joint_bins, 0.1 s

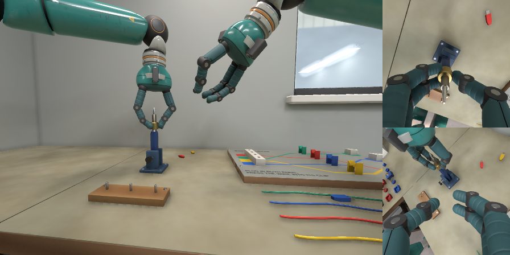R joints 100 53 -42 106 -86 74 -61, 515 19 184, 19 65 -74, 75 -58 -32, 19, tips 0 -19 146, 12 18 147, -12 17 146. L joints 120 59 -77 86 -77 96 -11, 558 153 110, -1 1 -100, 41 -91 -1, 12, tips 0 15 145, 12 -14 146, -12 -13 146. Torso joints 395. Base. Camera 188 11 122, 99 12 -6, 12 -99 0

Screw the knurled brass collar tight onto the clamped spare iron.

128 128 128 128 128 128 128 39 128 128 128 128 128 128 128 128 128 126 129 131 129 126 128 88 0 128 128 128 128 128 128 128 128 128 128 128 128 128
